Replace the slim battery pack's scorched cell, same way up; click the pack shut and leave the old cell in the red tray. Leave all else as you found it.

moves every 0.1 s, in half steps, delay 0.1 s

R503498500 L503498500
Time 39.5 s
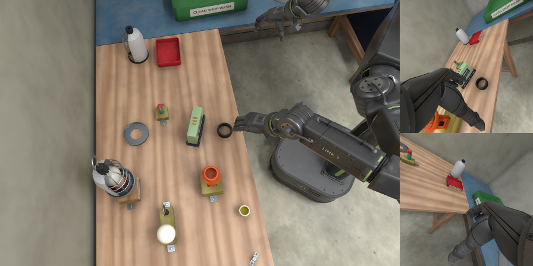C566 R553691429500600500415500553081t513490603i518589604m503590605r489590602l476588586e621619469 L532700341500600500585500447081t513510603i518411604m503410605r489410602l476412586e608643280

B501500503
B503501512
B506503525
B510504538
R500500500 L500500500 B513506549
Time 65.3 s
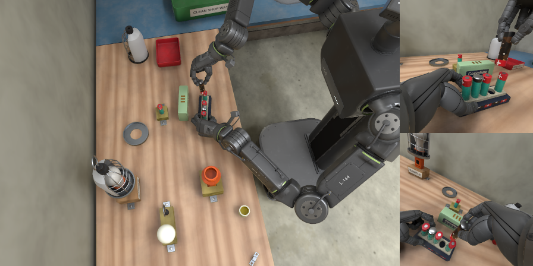C566 R491703391499598478400500505009t514529604i521553606m504548604r492536547l482535543e543644468 L494733370495568573599511497031t515482605i520439605m508439603r492466554l482467550e573718286

R437504610523500499500 L501500501
R435510611524500500500 L501496501
R437516613524500500500t501520492m501494497 L503492503
R438518611524500500500i498485495m501497499 L501488501t500501500i500499500r500500501
R439520610524498500500i498484494m501500501 L503486500
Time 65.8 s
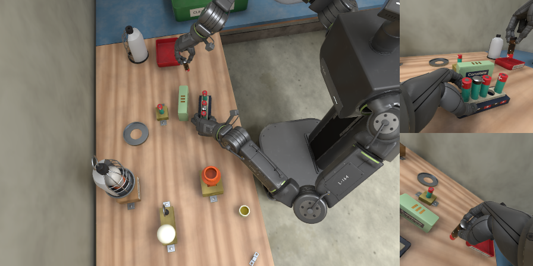C566 R477705416500600495400500504006t514530604i520554606m505543601r492536547l482535543e547645475 L494732370496569572600509497032t512483605i520439605m506438605r492466554l482467550e573718286

R439522610524498500500i497483494e496532513 L504486498
R439526610524500500500
R441528608524500500500 L503494500
R444528598521500500500t503518493i496482493m500499500
R452524583518500500500
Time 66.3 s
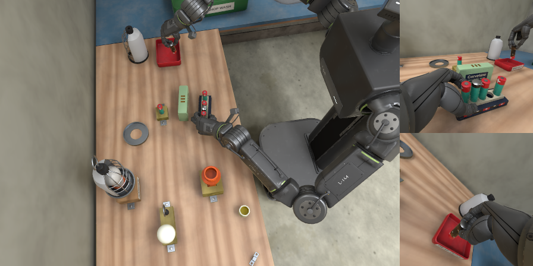C566 R463710441501599512400501503006t513531603i521555606m505544602r492536547l482535543e547651478 L494730370496569572600509497033t512483605i520438605m506438605r492466555l482467550e572717286

R465518560514500502500
R478510539511500502500
R491506519i498481493m500501501
Rt501512496i499484495m500504503
hold
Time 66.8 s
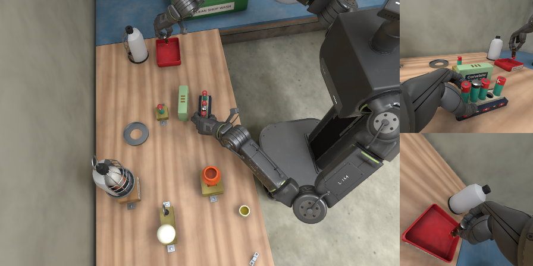C566 R456714452501598521400500503006t513531604i520555606m505543602r492536547l482535543e545654477 L494730370496569572600509497033t512483605i520438605m506438605r492466555l482467550e572717286

Rm500503502
Rm500501500
hold
Rt504514496
hold
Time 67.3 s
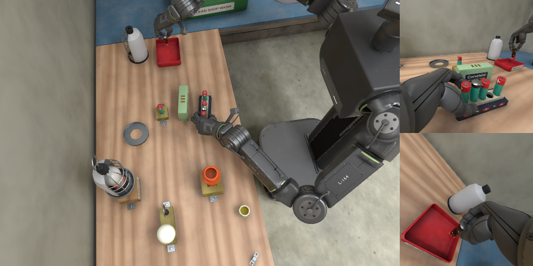C566 R456714452500598521400500503007t511530604i521553606m505546604r492536547l482535543e545654477 L494730370496569572600509497033t512483605i520438605m506438605r492466555l482467550e572717286

hold
Rt505514495
hold
R503496497 L503500497
hold
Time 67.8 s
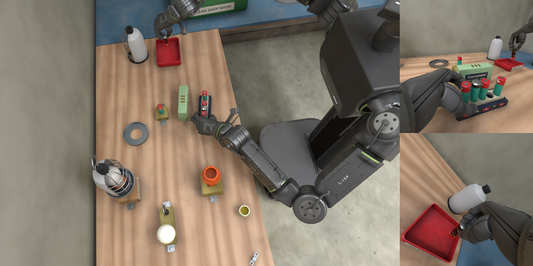C566 R456714452500598521400500503007t512530604i521553606m505546604r492536547l482535543e545654477 L494730370496569572600509497033t512483605i520438605m506438605r492466555l482467550e572717286

hold
R504496498
hold
Rt506514494i496485494
R503500500t506515494i496484494 L501498499t500502500i500498500m500498500
R504508498 L501492493t500503500i500497500m500497500
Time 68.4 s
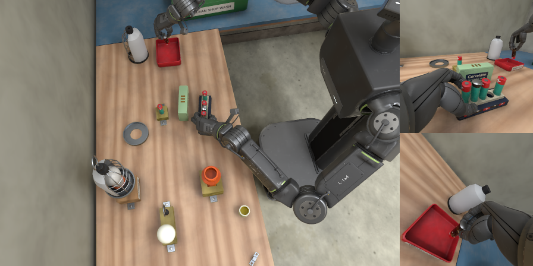C566 R456713452500598521400500503007t512530604i521554606m505546604r492536547l482535543e545654477 L494730370496569572600509497033t512484605i520438605m506438605r492466555l482467550e573717286

R504520498t505516494 L501486484
R505538497500498500500i497483493e493530502 L500478476
R504552496t505517493 L501474472
R504554490 L501472469
R503548484t505518493 L500472467500502500500
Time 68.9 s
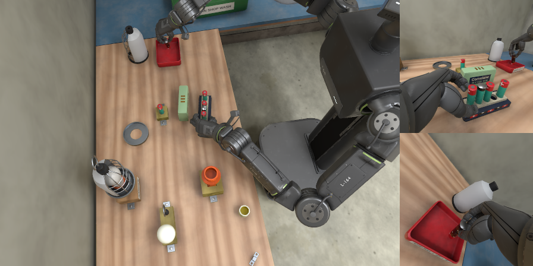C566 R457721452500598521400500502007t513530604i520554606m505545604r492536547l482535543e545658478 L493727366496569572600509497039t512486605i520435605m506435605r492466555l482467550e573715283

R504542474i497482493 L500472467
R504540471 L500472467
R503544476t504520492i496481492m500499500 L500474473
R499538480t500513494i499495499m500493497 L497478479
R501530487i499495498m500493496 L501486487
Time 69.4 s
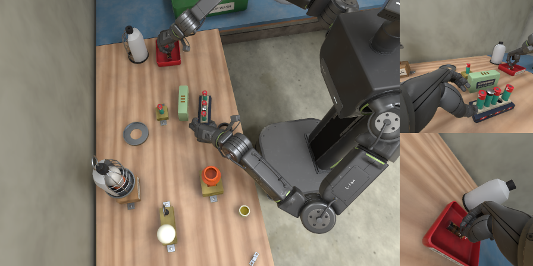C566 R457730446501598521400500502000t515539601i518545603m505545604r492536547l482535543e542662475 L493721359497569572600509496039t512486605i520435605m506435605r492466555l482467550e574711279

R502522491t498495503i502501502m500499502r500497509l501498507
R504518496t499494504i501499501m500499502 L503498497
R501510499i500498501m500499502
Rt499500501i500495500
Rt499500500i500497500l500500501
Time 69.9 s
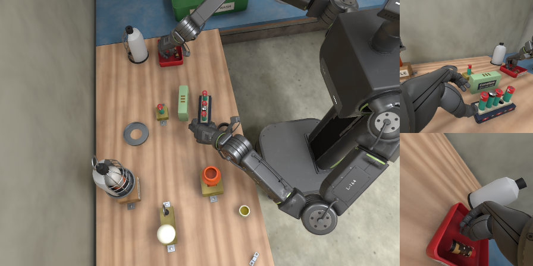C566 R457734445500598521400500502000t514536604i520546606m505542605r492533555l482533549e540664473 L493720358497569572600509496039t512486605i520435605m506435605r492466555l482467550e574710278

Rt500509497i499495498m500495498r500501499l500500499
Rt501517492i497491496m499491495r500500497l500500498
Rt502520490i497490495m499490494
Rt501517492m499492495r500500498l501500498
Rt501506498i499495498m501498499r500500498l501501498
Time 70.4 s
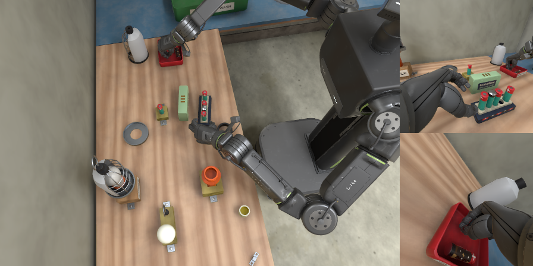C566 R457734445500598521400500502000t513541602i520544605m504538603r492533553l482533548e540664473 L493720358497569572600509496039t512486605i520435605m506435605r492466555l482467550e574709278

Rt499498500i500499499m500502501r500500498
Ri500498500r500500498l500500498
Rt498499500i500498500l500500499 L503496500t500498500
R503488500t498494501i500503500m500507502 L503486500i500502500m500502500
R503476500t498483501i500511500m500515502r500500503l500500503 L503474497501500499500
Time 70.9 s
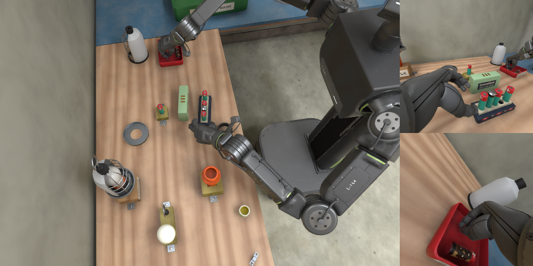C566 R457734445500598521400500502000t514539603i521546606m504539604r492534551l482534545e540664473 L493720358497569572600509496038t512486605i520435605m506435605r492466555l482467550e574709278

R503452500t498477501i500518501m500519502 L503452494507496493500
R503430497t499480501i500515500m500519501 L502436489513492485500
R502410483500496500500t500489500r500500502 L503434481523488477500
R501404466500494500500i499503499l500500501 L503440479527486473500
R498426434499488499500l500500501 L504448477530486470500
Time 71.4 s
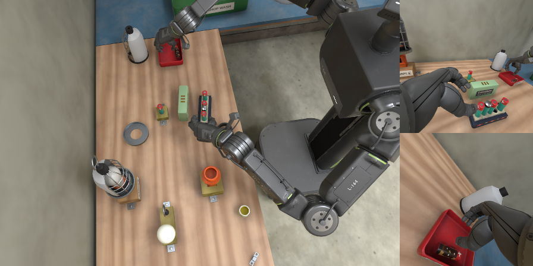C566 R457721444500598521400500501035t512516604i521563606m505563606r492533554l482534548e542659475 L493708356500562578600499501035t513484605i520437605m506437605r492466555l482467550e573706277

R498456404497482500500i499500499m501500499r500500501 L504452477529486467500
R495480383496476499500t500500501 L504454477529484467500
R496490378496476499500l500499501 L504454474529484467500
R496492376496476499500 L506454476529484467500
R497496377496476499500i500500501e469500427 L506452476530486470500
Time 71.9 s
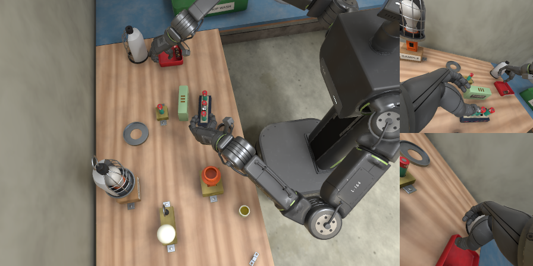C566 R455713422498598519401501486036t512515605i520563605m506563605r492533555l482533550e538656466 L494697351503543590596473510035t513484605i520437605m506437605r492466555l482467550e573703275

R497498377497476500500e472502424 L506454478530486470500
R496504378497476500500e474508421 L506454478531484469500
R496506378494476500500 L506454478529484467500
R496508381494476500500 L506456481528486469500
R497508395494478500500 L506462484523488475500
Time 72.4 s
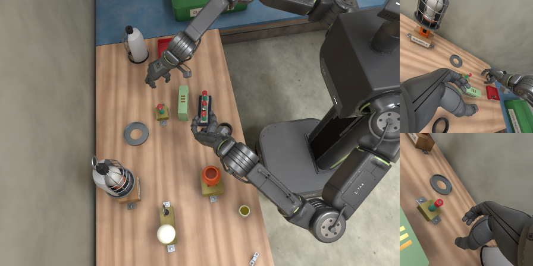C566 R454714394496599515405501468036t512515605i520563606m506563605r492533555l482533550e532656449 L494686346499520598585448512035t512484605i520437605m506437605r492466555l482467550e574701273

R499508411497482500500 L505472488516492482500
R501506436497486500500 L504484496509496490500
R502504459
R500500482499496501500 L503498503
R501500493
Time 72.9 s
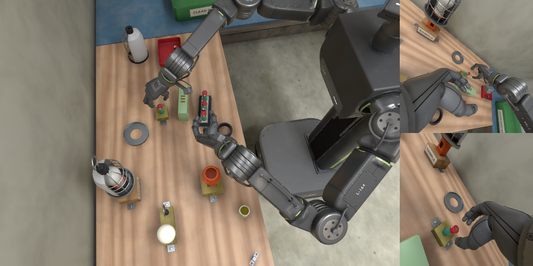C566 R453715377494599513409501458036t512515605i520563606m506563605r492533555l482533550e529660436 L495682344496511599578438510035t512484605i520437605m506437605r492466555l482467550e574700272

hold
hold
hold
R503498503
hold
L502498504
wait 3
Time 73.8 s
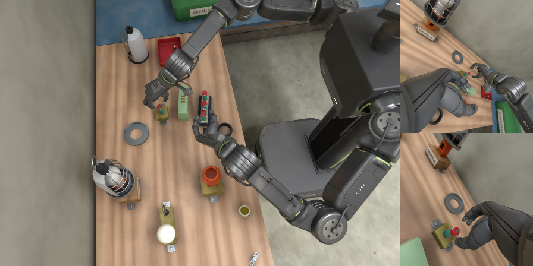C566 R453715377494599513410500457036t512515605i520563606m506563605r492533555l482533550e529660435 L495682344496511599578438510035t512484605i520437605m506437605r492466555l482467550e574700272

R503506503t500504499i500496499m500498500
R503516503t500506499i500494499m500495500
R504528501t500506500i500494500
R504536501i500496500m500495500
R504534501t500503500i500496500m500495500
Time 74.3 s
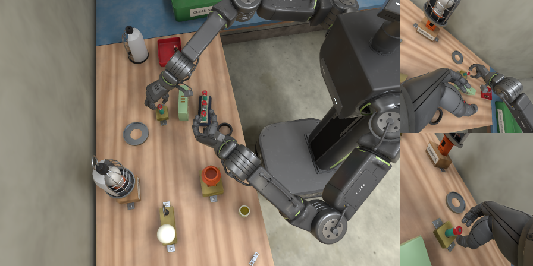C566 R453719377494599513410500457025t512521604i520558605m506559605r492533555l482533550e529662435 L495682344496511599578438510035t512484605i520437605m506437605r492466555l482467550e574700272

R501528501t500504500i500495500m500495500
R501516501t500505500m500495500
Ri500496500m500495500
Rt500505500i500495500m500495500
Rt500500499i500495500m499500500
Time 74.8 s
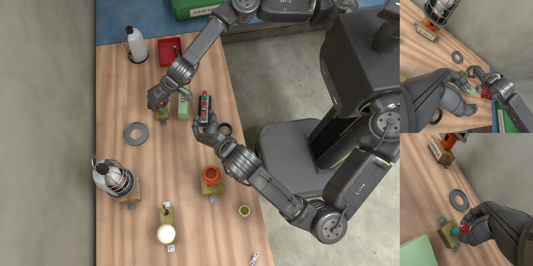C566 R453724377494599513409500457014t512525605i520552605m506552605r492533555l482533550e528664435 L495682344496511599578438510035t512484605i520437605m506437605r492466555l482467550e574700272

Rt500504499i500499499m500499499
Rt501509497i499498498m500497498r500501499l500500499
Rt501511497m500496498r500500497l501500498
Rt501509498i499497499
Ri500496499l501500498
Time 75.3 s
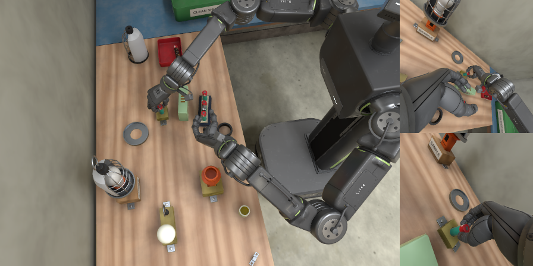C566 R453724377494599513410500457012t513527604i520551605m505551605r492534554l482533549e528664435 L495682344496511599578438510035t512484605i520437605m506437605r492466555l482467550e574700272

Rr500500498l500500498
Ri499495499m500495499r500500498l500500498
hold
Rt501509497m500495498r500500498l500501498
Rr500500498
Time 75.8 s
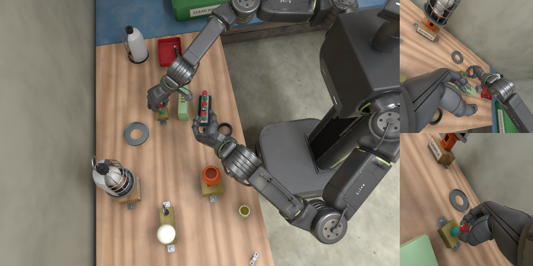C566 R453724377494599513410500457012t513526604i520551605m505551605r492533551l482533546e528664435 L495682344496511599578438510035t512484605i520437605m506437605r492466555l482467550e574700272

Rt501510497r500500498l500501498
R503498503r499501498
R503498505
hold
hold
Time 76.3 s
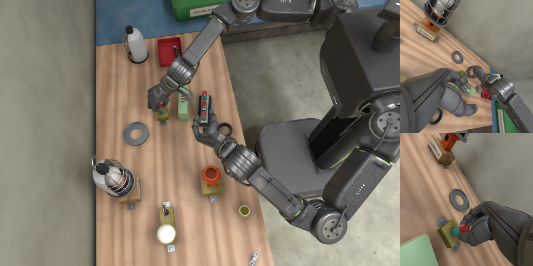C566 R453724377494599513410500457012t513526604i520551605m506551605r491534548l482534544e528664435 L495682344496511599578438510035t512484605i520437605m506437605r492466555l482467550e574700272

Rr500501499l500501499
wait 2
R503488503
R503474503
R501456501
R504440501499500499500
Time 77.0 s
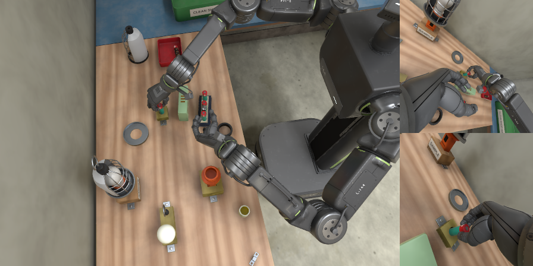C566 R453722377494599513410500457012t513526604i520551605m506551605r492535547l482535543e529664436 L495682344496511599578438510035t512484605i520437605m506437605r492466555l482467550e574700272

R507422501496502496500t500510497r500501500
R510412501491504495500t500511497i499494498m499495498
R518422500484510488500
R527440500473514482500
R533460500469518478500
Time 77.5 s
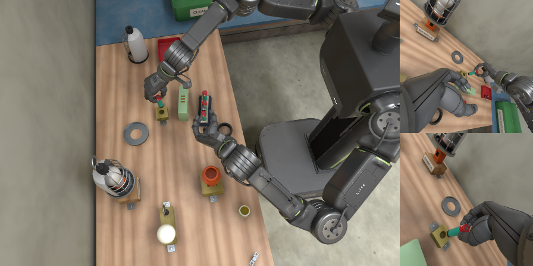C566 R455706377498600508408501460012t513527604i520551605m505551605r492536547l482535543e530657437 L495682344496511599578438510035t512484605i520437605m506437605r492466555l482467550e574700272

R531470501468520476500
R533476500466520475500
R533478500465518476500
R534480501465518476500
R534480501468520476500
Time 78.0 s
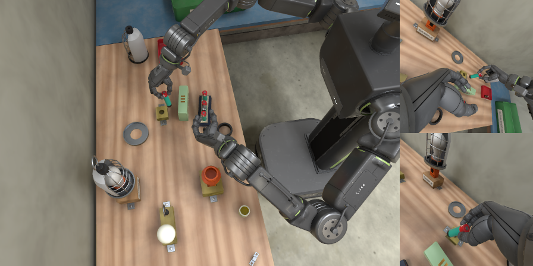C566 R462700376515597482404509472012t512527604i519551605m505551605r492536547l482535543e531656445 L495682344496511599578438510035t512484605i520437605m506437605r492466555l482467550e574700272

R534480501468520476500e506502532
R535480499466520475500
R535480499466518475500
R535482499466518475500
R535482499468518476500
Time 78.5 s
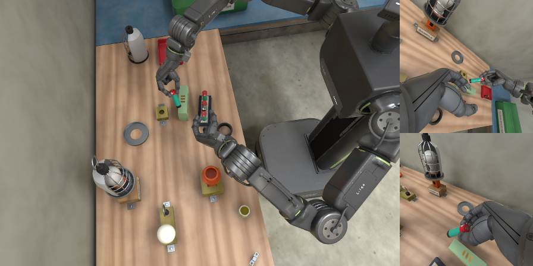C566 R469695375527585455404521483012t512527604i519551605m505551605r492536547l482535543e533657454 L495682344496511599578438510035t512484605i520437605m506437605r492466555l482467550e574700272

R534482501466520478500
R534480501465520476500
R535480499465520476500
R537482498466518475500
R537484498466518475500
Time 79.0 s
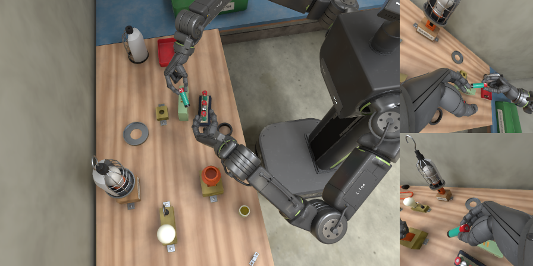C566 R477691373531565431407534490012t512527604i519551605m505551605r492536547l482535543e536660463 L495682344496511599578438510035t512484605i520437605m506437605r492466555l482467550e574700272

R537484498468518476500
R537482498468518476500
R537482498468520476500
R537482498465520476500 L503498503
R538482496465518476500e519506530 L501498511
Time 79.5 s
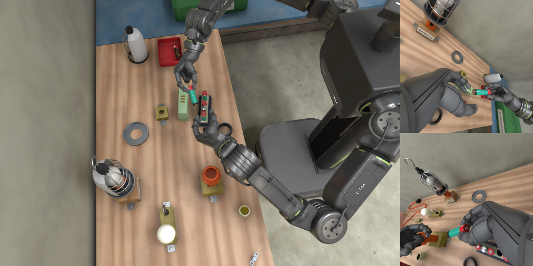C566 R484686372530540413413549493012t512527604i519551605m505551605r492536547l482535543e539663471 L495682344496511599578438510035t512484605i520437605m506437605r492466555l482467550e574700272

R538484496468518476500e517504526 L500498521
R531486498472514480500 L499500528500498503500
R524490497481510485500 L499498528
R515492498488506492500
L500498508500500500500
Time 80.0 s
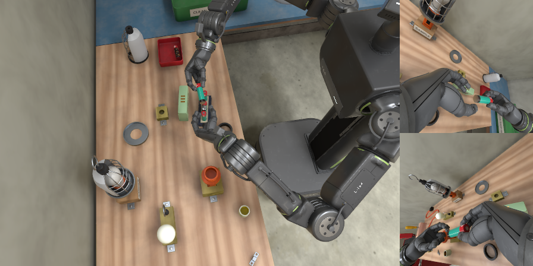C566 R491682371522514404421561491012t512527604i519551605m505551605r492536547l482535543e543664478 L494682349496511599578439510035t512484605i520437605m506437605r492466555l482467550e572700274

hold
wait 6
R501500499
hold
hold
hold
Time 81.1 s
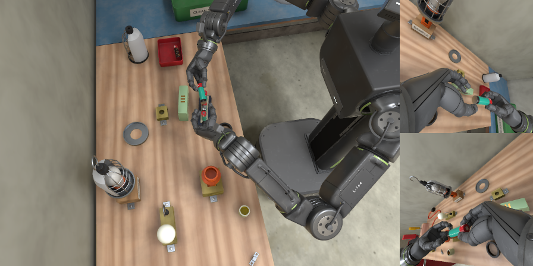C566 R492682371521512403422562490012t512527604i519551605m505551605r492536547l482535543e544664478 L494682350496511599578439510035t512484605i520437605m506437605r492466555l482467550e571700274

L505502507503498500500t500497500i500503500m500503500
L505504515504494501500t500495500i500505500m500505500
L505504531507494501500t500495500i500505500m500505500
L502502540507494501500t500495500i500505500m500505500
L501500541t500495500i500505500m500505500
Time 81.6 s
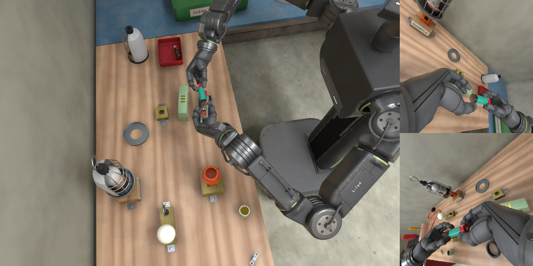C566 R492682371521512403422562490012t512527604i519551605m505551605r492536547l482535543e544664478 L494682353493508599578439511026t513480605i520442605m506442605r492466555l482467550e572702275

L499500534t500495500i500505500m500505500e485498514
L501498520t500495500i500506500m500505500
Lt500495500i500506500m500505500
Lt500495500i500506500m500506500
Lt500496499i499502499m500502499
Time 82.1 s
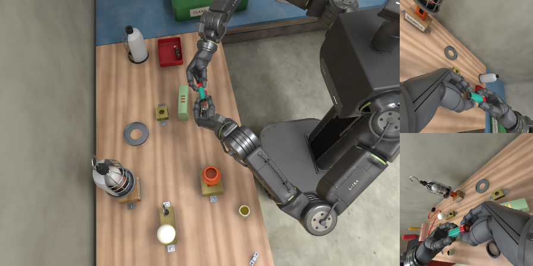C566 R492682371521512403422562490012t512527604i519551605m505551605r492536547l482535543e544664478 L494682358492507599578438511014t513474605i520449606m506448606r492466555l482467550e569702277

L501498501t501491497i499503498m499503498r500500499l500500499
Lt501486495i499505498m499505497r500500497l501500498
Li499506498
Li499507498m500507497l501499498
Lr500500498l501500498
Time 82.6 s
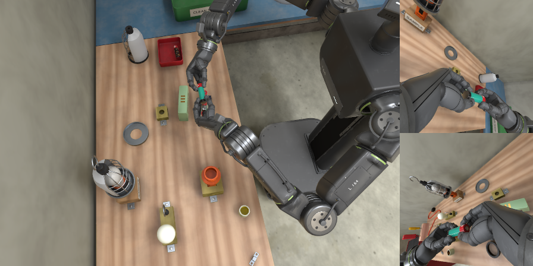C566 R492682371521512403422562490012t512527604i519551605m505551605r492536547l482535543e544664478 L494682358492507599578438511011t513472604i520448606m505448605r492466553l483467548e569702277

Li498508497r500500498l500500498
Lr500500498l500500498
hold
Li499507498r499500498l500500498
Rt500508498i500495498m500496498 L503500500
R503500500t500503499i500498499m500499499
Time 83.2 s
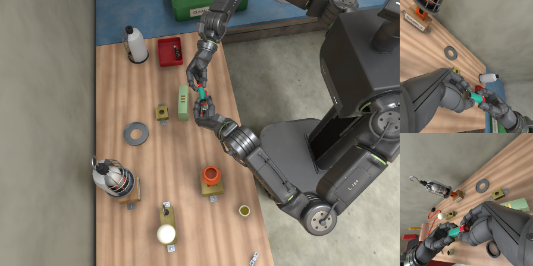C566 R492682371521512403422562490012t512527604i519551605m505551605r492536547l482535543e544664478 L494682358492507599578438511011t512473604i520449605m505449605r492466550l482467545e569702277

R503502500t500499500i500501500m500501500 L503502500r500499498l500499499
Rt500499500i499502500m500501500
R503500503t500498500i499502500m500502500
R502496510t500498500i500503500m500503500
R498492523t501495500i500506500m500506500r500499501l500500501
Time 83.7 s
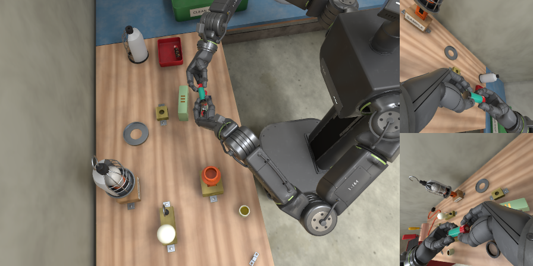C566 R492682371521512403422562490016t512525604i519552605m505553605r492536547l482535543e544664478 L494683358492507599578438511011t512473604i520449605m505449605r492465548l482466543e569702277

R493490544t501490500i500511500m500511500r500499504l500499503
R488490567t501485500i500515500m500515500r500499503 L501498501499500501500
R488496591506500505500t500486500i500514500m500514500r500499506l501499504 L502500504493502502500
R491502602512498511500l500500503 L502500510486506504500
R499514594521496519500m501504500 L502504515475510507500
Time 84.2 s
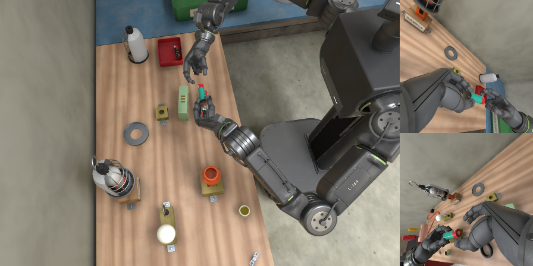C566 R489681382521513403421561491046t513510605i519568605m505569605r492534551l482534546e548667484 L494683358492508599578439511011t512473604i520449605m505449605r492465547l482466543e569702277

R507524576528494523500r500500502l500500501 L501508520468514509500
R513532557533494527500l500500501 L500512521462516512500
R517534547534494525500 L500512521460516512500
R518534543534494528500e527492521 L503512524460516512500
R519534541534494528500l501499501e525488517 L503512524461516511500
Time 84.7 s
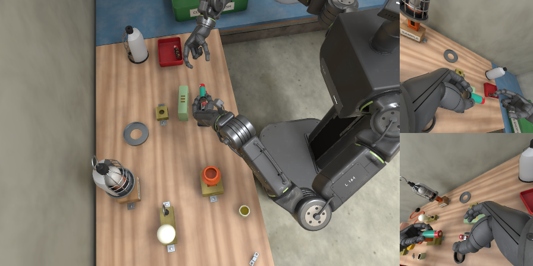C566 R490687399520535409412548499054t512506604i519572605m506573605r492534555l482534549e557668492 L494686363501531595584448516011t512473604i520449605m505449605r492465547l482466543e564697280

R521534540534494528500e527494518 L501512525461518511500e469458520
R519534541534494525500e528500517 L501514525460518512500e471448517
R519534541534496525500 L501512525460516512500e473434516
R519536541533494527500 L501514525460516512500e475434516
R521536540534494528500 L503512524461516511500e473436524
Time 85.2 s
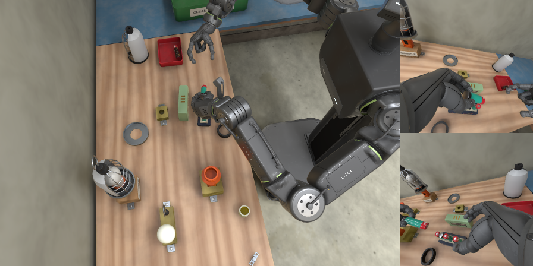C566 R494696409514561422404528505054t512506604i519572605m506573605r492534555l482533550e563667496 L494690368508559581590461519011t512473604i520449605m505449605r492465547l482466543e557687284

R521536540534494528500 L503512524461516511500e475438528
R520534537533494527500 L503512527460516512500e476436530
R519532536530496524500 L503514527460518512500e478436534
R517526529525496520500 L503516527460518512500e479436538
R511516521518498513500 L503514527461516511500e481438542
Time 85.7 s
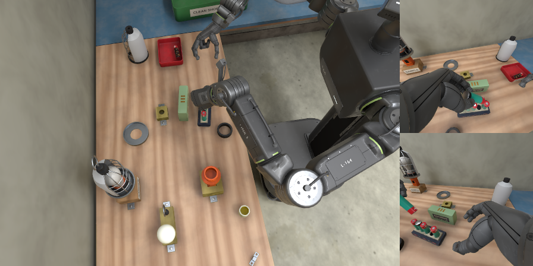C566 R497705418502580440400507506054t512506604i519572605m506573605r492534555l482533550e570669501 L494694373511581558595475517011t512473604i520449605m505449605r492465547l482466543e552673290

R508510509510498507500 L504514525461516511500e483438546
L504514525460516512500e486440549
L504516525460516512500e486438557
L503516527460518512500e489442560
L503516527461518511500e492444563
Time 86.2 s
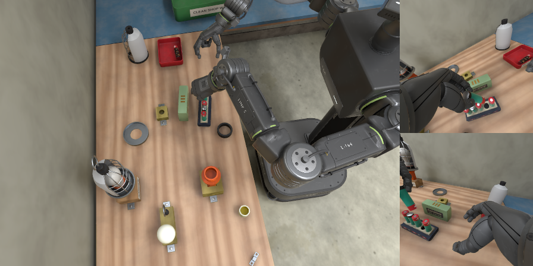C566 R499708421498585447400500505054t512506604i519572605m506573605r492534555l482533550e572669502 L494699378509595529599487510011t512473604i520449605m505449605r492465547l482466543e548659300

L504516525461516511500e494446570
L506516527460516512500e498448571
L504516525461516511500e500454575
L504512522467514510500e502464566
L502508515475510507500e503474551
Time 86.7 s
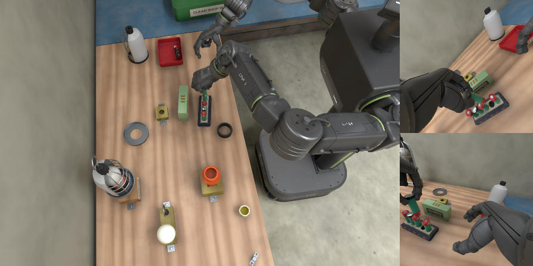C566 R499708421498585447400500505054t512506604i519572605m506573605r492534555l482533550e572669502 L494703384503600498600497499011t512473604i520449605m505449605r492465547l482466543e547647315

L503504508e502486531
hold
hold
hold
hold
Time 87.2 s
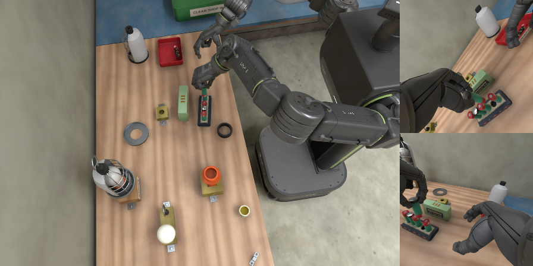C566 R499708421498585447400500505054t512506604i519572605m506573605r492534555l482533550e572669502 L494704386500599486600500495011t512473604i520449605m505449605r492465547l482466543e548643322

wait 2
L503506494503502500500
L502516491506502500500
L502534491
R501498499 L504548496506500500500
L504554498503500500500
L504552498
